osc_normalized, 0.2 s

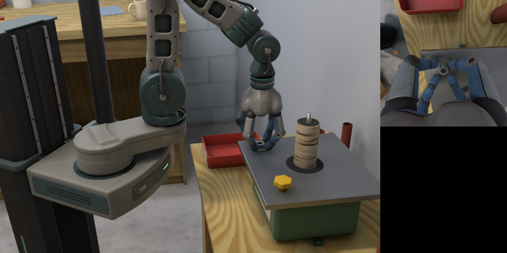R 375 263 169, 1 0 -100, 97 -25 1, 36, tips 0 -30 156, 29 0 156, 0 25 158, -26 0 157. Base. Camera 675 -702 712, -42 79 -44, 89 45 -4

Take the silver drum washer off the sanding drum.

[0.000, 0.000, 0.000, 0.000, 0.000, 0.000, 0.74, 0.000, -0.016, 0.011, 0.024, 0.000, 0.018, 0.000, 0.029, 0.018, -0.024, 0.000, 0.018, 0.000, 0.000, 0.000]
